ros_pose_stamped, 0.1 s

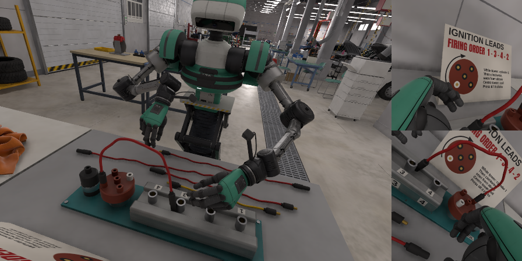R 458 -89 143, 1 -8 -100, 100 -5 1, 32, tips 15 23 124, 24 70 125, 6 70 125, -10 40 66, -22 39 60. L 631 117 141, 8 -85 -52, -98 2 -17, 32, tips 15 -23 124, 24 -70 125, 7 -70 125, -10 -40 66, -22 -39 59. Base. Camera 989 176 523, -86 -19 -48, -28 95 11
right_pose: {position: {x: 0.4579, y: -0.0892, z: 0.1428}, orientation: {x: 0.725, y: 0.688, z: -0.026, w: 0.032}}
right_gripper: {position: 0.0317}
right_thumb: {thumb_x: 0.0153, thumb_y: 0.0233, thumb_z: 0.1242}
right_index: {index_x: 0.0237, index_y: 0.0700, index_z: 0.1252}
right_middle: {middle_x: 0.0062, middle_y: 0.0700, middle_z: 0.1253}
right_ring: {ring_x: -0.0101, ring_y: 0.0404, ring_z: 0.0658}
right_little: {little_x: -0.0216, little_y: 0.0390, little_z: 0.0598}
left_pose: {position: {x: 0.6309, y: 0.1169, z: 0.1410}, orientation: {x: 0.580, y: -0.650, z: 0.395, w: 0.293}}
left_gripper: {position: 0.0319}
left_thumb: {thumb_x: 0.0149, thumb_y: -0.0232, thumb_z: 0.1239}
left_index: {index_x: 0.0237, index_y: -0.0704, index_z: 0.1252}
left_middle: {middle_x: 0.0065, middle_y: -0.0699, middle_z: 0.1253}
left_ring: {ring_x: -0.0098, ring_y: -0.0402, ring_z: 0.0659}
left_little: {little_x: -0.0216, little_y: -0.0395, little_z: 0.0594}
base: {forward: 0.0000, left: 0.0000, turn_left: 0.000}

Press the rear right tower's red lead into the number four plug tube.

right_pose: {position: {x: 0.4474, y: -0.0931, z: 0.1437}, orientation: {x: 0.697, y: 0.713, z: -0.048, w: 0.050}}
right_gripper: {position: 0.0318}
right_middle: {middle_x: 0.0064, middle_y: 0.0699, middle_z: 0.1250}
right_ring: {ring_x: -0.0101, ring_y: 0.0404, ring_z: 0.0659}
right_little: {little_x: -0.0212, little_y: 0.0391, little_z: 0.0600}
left_pose: {position: {x: 0.6361, y: 0.1119, z: 0.1259}, orientation: {x: 0.578, y: -0.648, z: 0.401, w: 0.292}}
left_gripper: {position: 0.0317}
left_thumb: {thumb_x: 0.0150, thumb_y: -0.0230, thumb_z: 0.1239}
left_middle: {middle_x: 0.0062, middle_y: -0.0700, middle_z: 0.1250}
left_ring: {ring_x: -0.0099, ring_y: -0.0402, ring_z: 0.0656}
left_little: {little_x: -0.0215, little_y: -0.0397, little_z: 0.0593}
base: {forward: 0.0001, left: 0.0001, turn_left: 0.000}
